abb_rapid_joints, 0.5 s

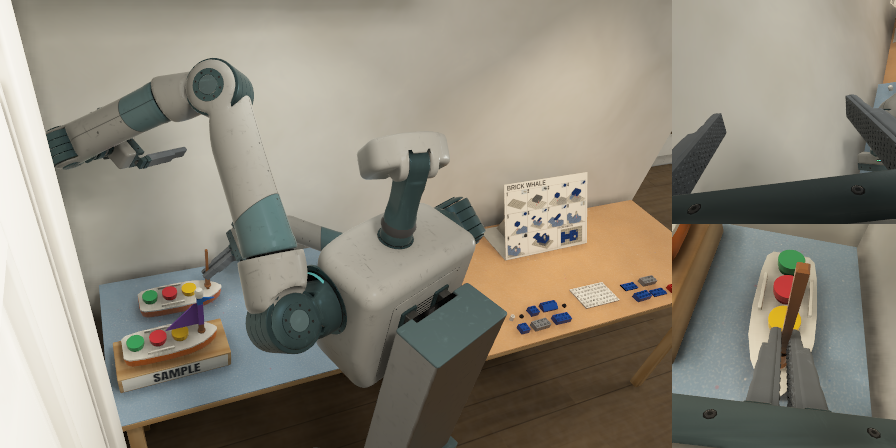R joints 35 14 -42 82 -119 59 -39, 671 59 107, 24 71 -66, 95 -32 0, 7. L joints 135 -13 136 99 101 110 -157, 667 161 640, 31 -91 -27, -90 -18 -41, 128. Torso joints 866. Camera -400 642 1317, 54 -56 -63, -65 -75 11
T_ROB_R: MoveAbsJ [34.9,13.8,-42.4,81.7,-119.4,59.4,-38.7], vmax, fine, tool0;
T_ROB_R: g_MoveTo 6.8;
T_ROB_L: MoveAbsJ [135.0,-13.0,136.5,98.8,100.9,110.0,-156.7], vmax, fine, tool0;
T_ROB_L: g_MoveTo 128.0;
Set_torso [865.8];

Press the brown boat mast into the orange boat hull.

T_ROB_R: MoveAbsJ [34.5,13.5,-42.7,79.9,-119.0,58.4,-40.2], vmax, fine, tool0;
T_ROB_R: g_MoveTo 0.0;
